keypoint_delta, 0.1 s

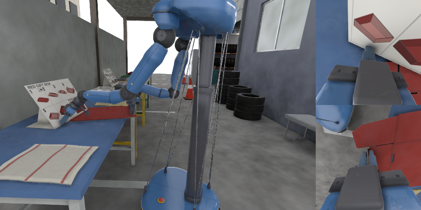R -196 417 1299, -5 100 -2, -94 -5 -34, 8. L -610 404 1030, -63 77 -12, -18 0 98, 0. Base. Camera 1232, 1 26 97, 100 -3 0

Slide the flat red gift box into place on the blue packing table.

R500503501499500498508501501 L499501500 B500500500
